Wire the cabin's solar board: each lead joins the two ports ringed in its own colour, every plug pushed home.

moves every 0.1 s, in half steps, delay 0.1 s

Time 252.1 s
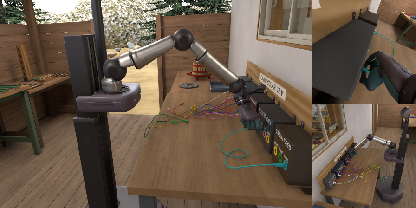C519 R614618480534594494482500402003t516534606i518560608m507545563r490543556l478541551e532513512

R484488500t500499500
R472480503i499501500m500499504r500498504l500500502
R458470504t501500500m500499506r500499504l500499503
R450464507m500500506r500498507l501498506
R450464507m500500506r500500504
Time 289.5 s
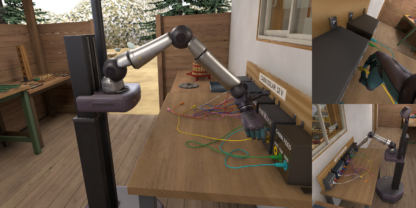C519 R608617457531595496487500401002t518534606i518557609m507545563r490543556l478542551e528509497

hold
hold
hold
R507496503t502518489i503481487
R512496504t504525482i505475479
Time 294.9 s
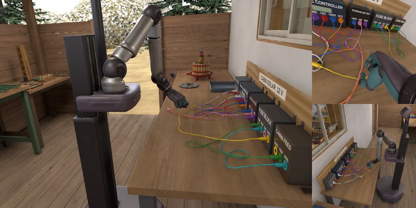C519 R535615567525594524570500429011t517528607i518566608m507543574r490540566l479539559e498482553

hold
hold
hold
B500504500
B499513500
B498527500
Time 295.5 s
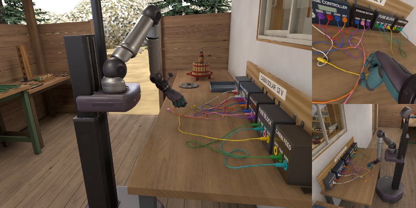C519 R534615570524594524572500431011t517528607i518566608m507543574r490540566l479539559e497482555

B498540500
B497550500
B497556500
B496558500
B496556500
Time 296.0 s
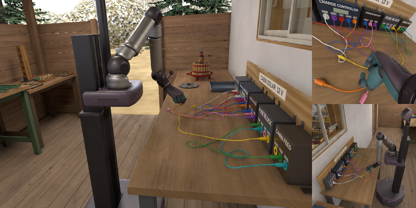C519 R536615591524594524572500431011t517528607i518566608m507543574r490540566l479539559e499482577

B497550500
B498541500
B498529500
B499516499
R498498497502500499500
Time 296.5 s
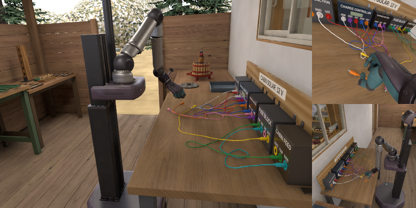C519 R538615616524594524572500431011t517528607i518566608m507543574r490540566l479539559e501482601

R498498497
hold
hold
hold
hold
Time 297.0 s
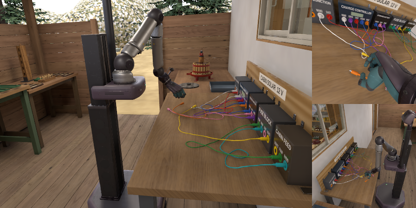C519 R539615617524594525572500430011t517528607i518566608m507543574r490540566l479539559e501482602

hold
hold
R505520504500502500500
R510540513500504500500
R517562520500504500500
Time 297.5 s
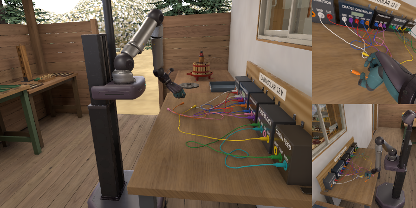C519 R539617618524594525572500430011t517528607i518566608m507543574r490540566l479539559e502483603

R518568522500504500500
R514564515500504500500
R507552508
R501534502
hold
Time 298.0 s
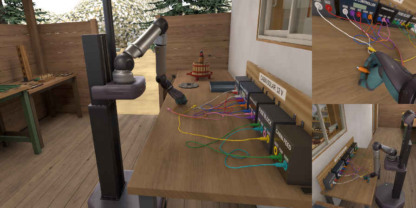C519 R542629621524594524570500428011t517528607i518566608m507543574r490540566l479539559e509495610

hold
hold
Rt500505500i500495500
hold
Ri500495500
Ri500495501
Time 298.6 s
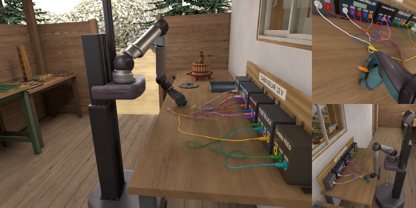C519 R542630621525594524570500428006t518532606i518562607m507543574r490540566l479539559e509497611

hold
Rt499498500i500500501
Rt500503498i501496497m500500499r500500499l500500499
Rt501509495i502491494m500500497r500500497l500500497
R498498501t501513494i502487493
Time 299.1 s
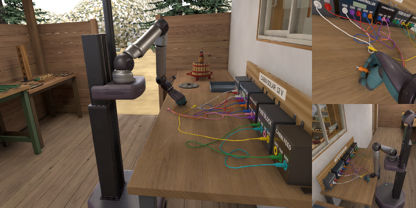C519 R542630621525594523569500428003t518533605i518559607m507543574r490540566l479539559e509497611

R499476498m500500497r500500497l501500497
R499450498t501513494i502487494m500500497r500500497l501501498
R503418498500502500500t501510496i502491496m500500497r500500497l501501498
R511398496500506500500t501505498i500495498m500500497r500500497l500500498
R534386494500516500500t501506497m500500497r500500497l500500498
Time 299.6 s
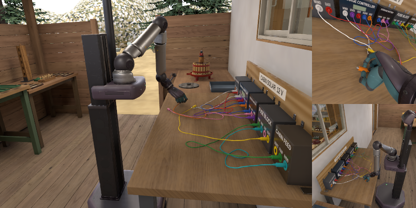C519 R542624621525594524569500428001t518534606i522557607m507543569r490540561l479540555e507491608

R553380491500526500500m500500497l500500498
R574380488500536500500m500500497r500501498l500501498
R585386486500540500500
R581404487500538500500
R564424490500530500500m500501499r499501499l500501499
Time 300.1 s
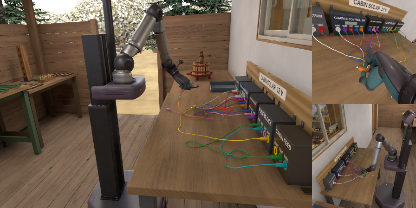C519 R554600619529594518555500416001t518534606i519558607m507543564r490541558l479541552e500476594

R540454492500520500500
R519476496
Rt501506497m500501499r500501499
R499496498502500499500
hold
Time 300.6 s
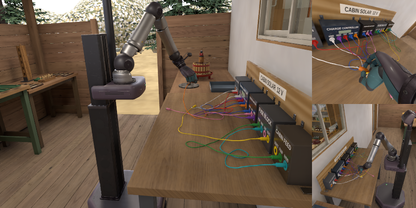C519 R563591618531594514543500410002t518534606i519558607m507544563r490542557l478542551e500475590

hold
hold
B502502500
B506510500
B513522500
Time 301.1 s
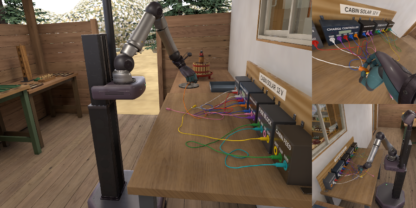C519 R563590618531594515543500410002t518534606i519558607m507545563r490542556l478542551e500474590

B519534500
B525543500
B528550500
B531554500
B532555499
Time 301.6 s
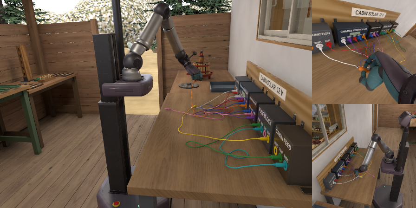C519 R577591634531594515543500410002t518534606i519558607m507545563r490542556l478542551e514475606

B531554499
B529550500
B525544500
B521535500
B515525500
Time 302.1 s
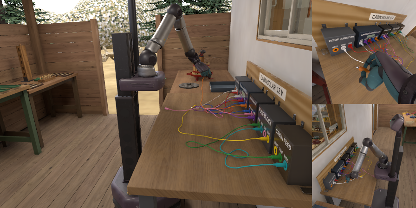C519 R597591660531594515543500410002t518534606i519558607m507545563r490542556l478542551e534474631

B508514500
hold
hold
hold
hold
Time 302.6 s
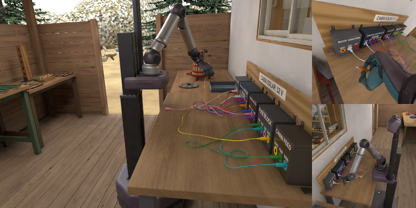C519 R602590665531594515543500410002t518534606i519558607m507545563r490542556l478542551e539474637

hold
hold
hold
hold
R513514494500512500500
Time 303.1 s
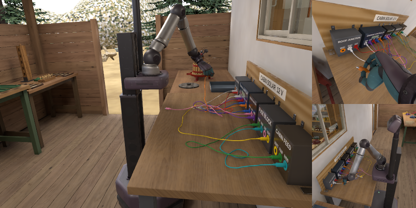C519 R602591665531594515543500410002t518534606i519558607m507545563r490542556l478542551e539474637

R531532493500526500500
R552556490500544500500
R567570488500556500500
R576580482500564500500
R577580481500564500500
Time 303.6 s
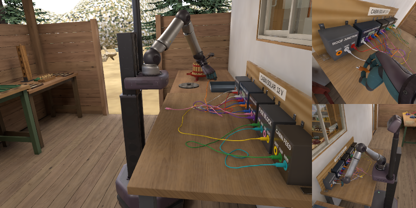C519 R611600664533594507519500402002t518534606i519558607m507545563r490542556l478542551e548483642

R568572485500558500500t502507497
R554558489500546500500t502509496i501493497
R534536491501530497500t502510495i501491496
Rt501506497i501495498r500501499
R505504497
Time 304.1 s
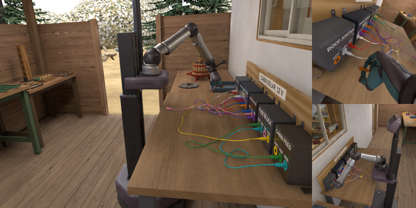C519 R624613661534594495485500401002t519535606i518558608m507545563r490543556l478542551e561503647

R499500498500502500500
hold
hold
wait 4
R498496497
hold
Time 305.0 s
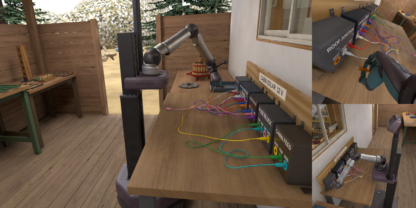C519 R624613661534594494483500401002t519535606i519558608m507545563r490543556l478542551e562505647

hold
hold
hold
R520498495500504500500
R543500490501506502500
R566504486501510502500
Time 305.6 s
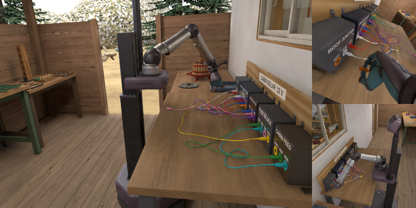C519 R625613660534594494482500402002t519535606i519558608m507545563r490543556l478542551e562505647

R577510484501510502500
R568520485501510502500
R552526490
R533522492
R522512494
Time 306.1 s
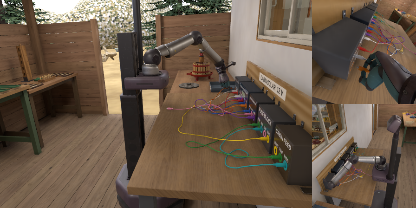C519 R639617658531595492476500403002t519535606i519558608m507545563r490543556l478542551e568517646

R516504495e502520508
R516498495
R511498498
hold
Ri501493496
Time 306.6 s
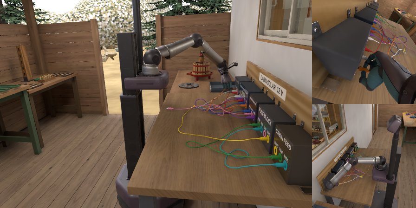C519 R642618657532595492476500403002t518534606i519558608m507545563r490543556l478542551e569521646

Rt502508496i501492495
Rt502509495i501490494
Rt502511494i502489494
Rt502512494i502488494
R502496496t503520488i504482488m500500501r500500501
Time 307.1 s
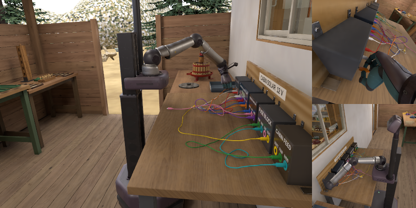C519 R643618657532595493476500403002t518535605i518558607m507545563r490543556l478542551e570521647

R509496495t504524484i505478484
R516496495t504525483
R522496494t505526482i506477483
R525494494m500500499r500500499
R525494494i506476483
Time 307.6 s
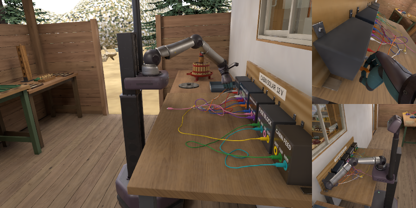C519 R644618657531595493476500403001t518536605i518558607m507545563r490543556l478542551e570523647

hold
R517492497t504525483i506475482
hold
hold
hold
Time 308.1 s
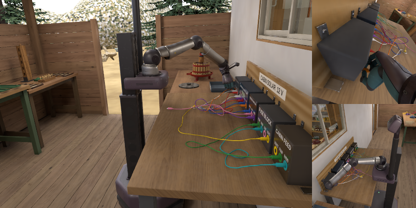C519 R645618657531595492476500403000t516537605i518558608m507545562r490543556l478542551e570525647

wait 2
R505496497t503513493i503485492
R498496497t501500500i500499500
R496496498t500498500i500502500
Rt500496501i499504500
Rt500496500
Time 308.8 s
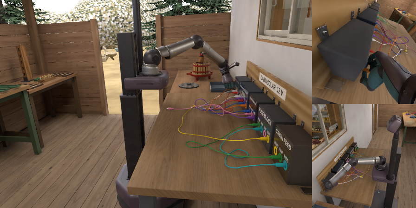C519 R645618657532594492476500403003t515535606i518560609m507545562r490543556l478542551e570524646

R495494499i500502500
R482478501t501499500m500499503r500498502l500499502
R467460503500496500500t502500500i500501499m500499506r500499504l500499503
R448454506499478498500m500500507r500497505l501497504
R432460508499456498500m500500506r500499506l501499505
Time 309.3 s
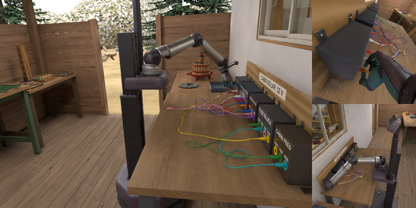C519 R643614657532594493477500403007t516531606i518563608m507544567r490542559l478541553e569520646

R422476510500434500500m500500505
R420488511500422500500m500499504r500501503l500500503e445392491
R422498510500416500500m499500502r500500502e444406492
R422502510500414500500m499500501r500500502l500500502e445420494
R424504509500414500500m500500501e448432491
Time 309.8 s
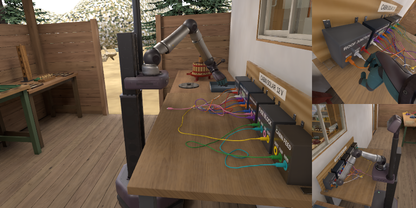C519 R628610661533594509526500403007t517531606i518564608m506543573r490541565l479539558e560498644

R424504509500414500500e452440494
R424504509498414501500
R423506511499414503500
R425506510499414503500
R425506510501414502500
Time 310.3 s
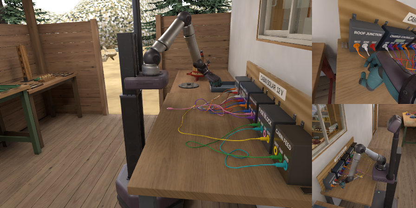C519 R613611664522594525577499436007t517531606i518564608m506543574r490541566l478539559e550485642

R425506510501414502500
R424504513501414502500
R426504517502412499500
R429502517502412499500
R430502516502412499500
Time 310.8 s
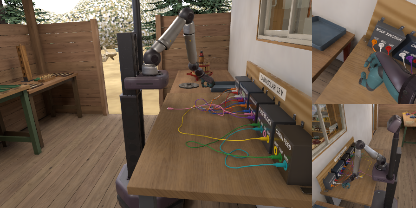C519 R597613667502594533600500492007t517531606i518564608m506543574r490541566l478539559e552481629

R430500516502412499500
R430502516503412501500
R431502518503412501500
R431502518503412501500
R431502518503412498500
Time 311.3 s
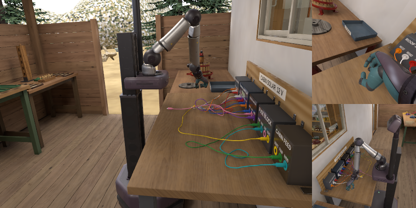C519 R581614670481594528586502552007t517531606i518564608m506543574r490541566l478539559e559485606

R433502517503414498500
R438502517503418498500
R450500514503430498500
R462498511503446498500
R478496506502466499500
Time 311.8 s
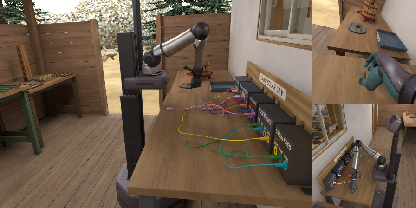C519 R567615673469594514544501590007t517531606i518564608m506543574r490541566l478539559e565505578

hold
hold
hold
hold
B500499500
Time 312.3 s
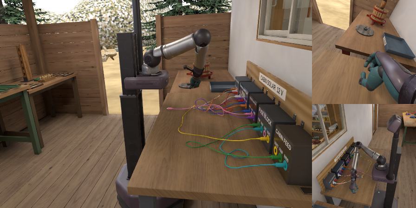C519 R565615674468594511534500594007t517531606i518564608m506543574r490541566l478539559e566514571

B498495500
B495486500
R496498498502500499500 B492475500
B489465500
B487456499
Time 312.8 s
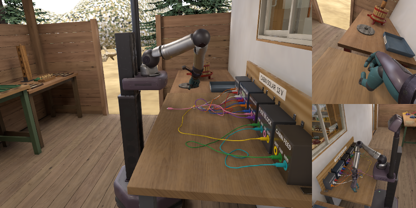C519 R562615667468594511534500594007t517531606i518564608m506543574r490541566l478539559e563514566

B485449499
B483443499
B481439500
B480436499
B480435499
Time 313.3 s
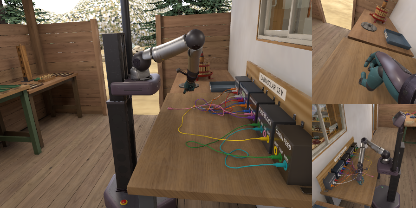C519 R548615639468594512534500594007t517531606i518564608m506543574r490541566l478539559e551515539

B480436499
B481439500
B482443499
B484448499
B486454499
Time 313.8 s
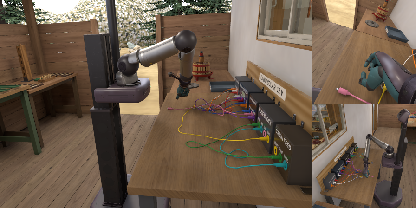C519 R533615608468594512535500594007t517531606i518564608m506543574r490541566l478539559e535515508

B488463500
B491472500
B495482500
hold
hold
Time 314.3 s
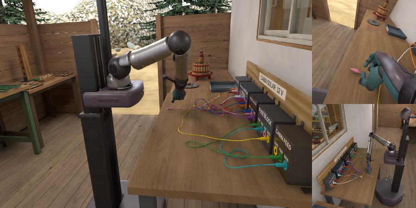C519 R525615592468594512535499594007t517531606i518564608m506543574r490541566l478539559e526515490

hold
hold
hold
hold
hold
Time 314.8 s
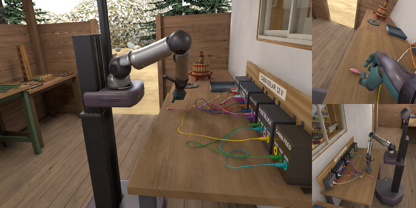C519 R526615593468594512535500594007t517531606i518564608m506543574r490541566l478539559e526515490

hold
R489520504500498500500t501497500i500502500
R478540511500496500500
R471562518
R469568519500496500500
R476564514500496500500
